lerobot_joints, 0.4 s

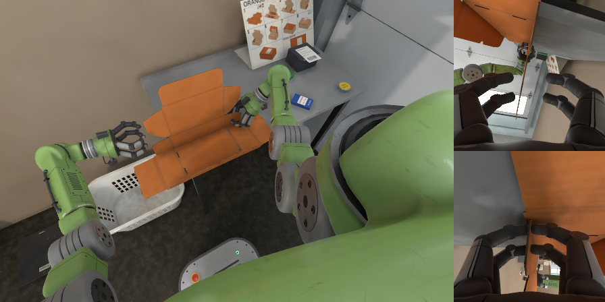R joints 32 27 26 36 84 -128 -157, 570 -318 819, 13 64 -76, -99 12 -8, 0, tips 18 -5 129, 18 9 129, -18 8 129, -18 -8 127. L joints 8 23 17 52 120 -122 -126, 582 28 934, 0 -98 -21, 98 4 -20, 46, tips 19 31 131, 18 -31 130, -18 -31 131, -18 31 131. Torso joints 688. Base. Camera 90 -30 1518, 45 -24 -86, -47 -88 0
{"right_j1.pos": 31.7, "right_j2.pos": 26.8, "right_j3.pos": 25.9, "right_j4.pos": 36.3, "right_j5.pos": 84.3, "right_j6.pos": -127.5, "right_j7.pos": -157.3, "right_grip.pos": 0, "right_thumb_x.pos": 18.0, "right_thumb_y.pos": -5.2, "right_thumb_z.pos": 129.2, "right_index_x.pos": 18.4, "right_index_y.pos": 9.4, "right_index_z.pos": 129.2, "right_middle_x.pos": -18.4, "right_middle_y.pos": 8.0, "right_middle_z.pos": 128.7, "right_ring_x.pos": -18.4, "right_ring_y.pos": -7.8, "right_ring_z.pos": 127.3, "left_j1.pos": 8.5, "left_j2.pos": 22.7, "left_j3.pos": 17.4, "left_j4.pos": 51.9, "left_j5.pos": 120.3, "left_j6.pos": -122.2, "left_j7.pos": -125.7, "left_grip.pos": 37, "left_thumb_x.pos": 18.7, "left_thumb_y.pos": 31.2, "left_thumb_z.pos": 130.8, "left_index_x.pos": 18.4, "left_index_y.pos": -31.2, "left_index_z.pos": 130.4, "left_middle_x.pos": -18.4, "left_middle_y.pos": -30.6, "left_middle_z.pos": 130.8, "left_ring_x.pos": -18.4, "left_ring_y.pos": 30.7, "left_ring_z.pos": 130.5, "t1.pos": 687.6, "forward.pos": 0.0, "left.pos": 0.0, "turn_left.pos": 0.0}

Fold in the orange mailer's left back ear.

{"right_j1.pos": 31.6, "right_j2.pos": 26.2, "right_j3.pos": 24.5, "right_j4.pos": 37.2, "right_j5.pos": 82.6, "right_j6.pos": -125.3, "right_j7.pos": -159.4, "right_grip.pos": 0, "right_thumb_x.pos": 18.2, "right_thumb_y.pos": 7.1, "right_thumb_z.pos": 119.5, "right_index_x.pos": 18.4, "right_index_y.pos": -9.6, "right_index_z.pos": 114.3, "right_middle_x.pos": -18.4, "right_middle_y.pos": -15.1, "right_middle_z.pos": 113.8, "right_ring_x.pos": -18.4, "right_ring_y.pos": 11.1, "right_ring_z.pos": 114.4, "left_j1.pos": 7.7, "left_j2.pos": 11.2, "left_j3.pos": 27.5, "left_j4.pos": 71.4, "left_j5.pos": 98.7, "left_j6.pos": -128.7, "left_j7.pos": -122.3, "left_grip.pos": 37, "left_thumb_x.pos": 18.7, "left_thumb_y.pos": 31.3, "left_thumb_z.pos": 130.8, "left_index_x.pos": 18.4, "left_index_y.pos": -31.3, "left_index_z.pos": 130.3, "left_middle_x.pos": -18.4, "left_middle_y.pos": -29.8, "left_middle_z.pos": 130.7, "left_ring_x.pos": -18.4, "left_ring_y.pos": 30.3, "left_ring_z.pos": 130.3, "t1.pos": 686.4, "forward.pos": 0.2, "left.pos": 0.0, "turn_left.pos": 0.0}
